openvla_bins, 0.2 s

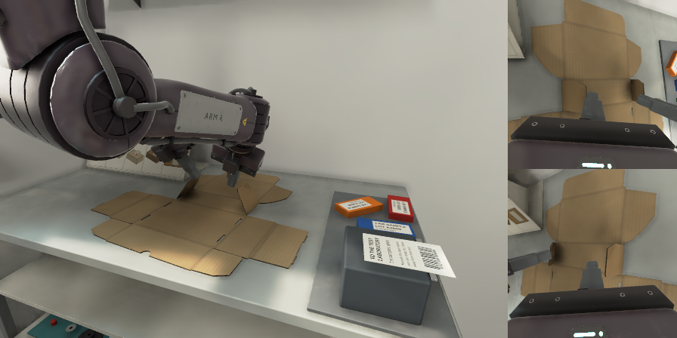R -54 30 708, -19 65 74, 91 40 -12, 0. L -162 13 772, 49 75 44, 78 -16 -60, 0. Base. Camera 1123, 0 -94 -33

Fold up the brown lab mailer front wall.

119 132 110 134 88 102 3 129 128 120 140 169 143 32 128 128 128
